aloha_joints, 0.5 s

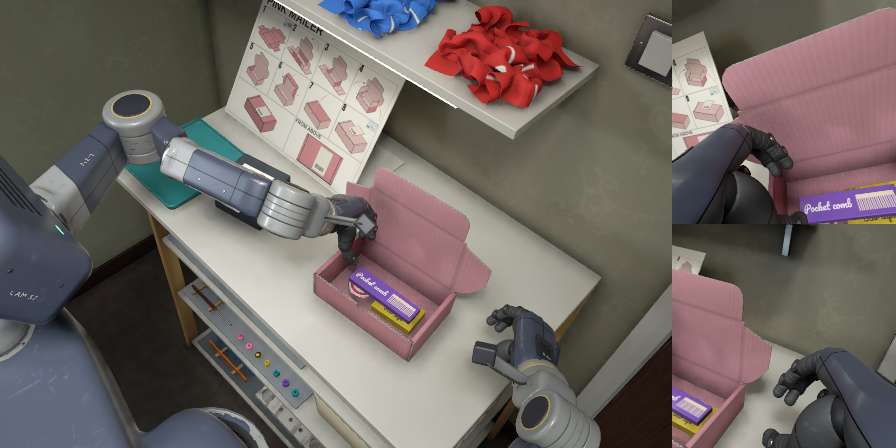R joints 80 66 -67 94 95 -60 2, 525 -310 157, 17 52 -83, 96 10 26, 32, tips 15 23 124, 24 70 126, 6 70 125, -10 40 67, -22 39 59. L joints 11 91 -87 92 48 -85 104, 542 -45 137, 15 -24 -96, -95 -29 -8, 44, tips 15 -17 125, 24 -76 126, 6 -76 125, -10 -40 66, -22 -39 59. Torso joints 464. Base. Camera 14 -400 925, 52 40 -76, 65 -76 4
[0.192, 1.595, -1.527, 1.613, 0.835, -1.476, 1.818, 0.46, 0.015, -0.017, 0.125, 0.024, -0.076, 0.126, 0.006, -0.076, 0.125, -0.010, -0.040, 0.066, -0.022, -0.039, 0.059, 1.396, 1.145, -1.175, 1.642, 1.655, -1.046, 0.036, 0.33, 0.015, 0.023, 0.124, 0.024, 0.070, 0.126, 0.006, 0.070, 0.125, -0.010, 0.040, 0.067, -0.022, 0.039, 0.059, 0.464, 0.000, 0.000, 0.000]

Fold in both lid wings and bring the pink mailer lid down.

[0.502, 1.440, -1.524, 1.953, 0.526, -1.528, 2.369, 0.46, 0.015, -0.017, 0.125, 0.024, -0.076, 0.126, 0.006, -0.076, 0.125, -0.010, -0.041, 0.066, -0.021, -0.039, 0.059, 1.399, 1.079, -1.231, 1.662, 1.506, -0.855, 0.545, 0.33, 0.015, 0.023, 0.124, 0.024, 0.070, 0.126, 0.007, 0.069, 0.125, -0.010, 0.040, 0.067, -0.022, 0.039, 0.059, 0.464, 0.000, 0.000, 0.000]
